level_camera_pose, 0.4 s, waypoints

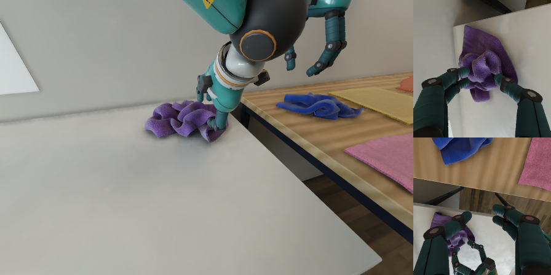R 211 74 388, 0 100 -1, 53 -1 -85, 37, tips 0 -27 145, 12 26 147, -12 27 147. L 4 163 356, -23 71 67, 22 71 -67, 44, tips 0 31 146, 12 -30 147, -12 -30 147. Base. Head -5 34. Camera 1061, 0 56 83, 100 0 0
R553518347500600499553499415037t500500500i500500500m500500500 L501541339477571567522571433044t500500500i500500500m500500500 B500500500 E500500

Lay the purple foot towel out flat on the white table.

R552518347500600499552499415037t500499501i500500501 L500539339474573563529568433031t500494499i500503499m500505498
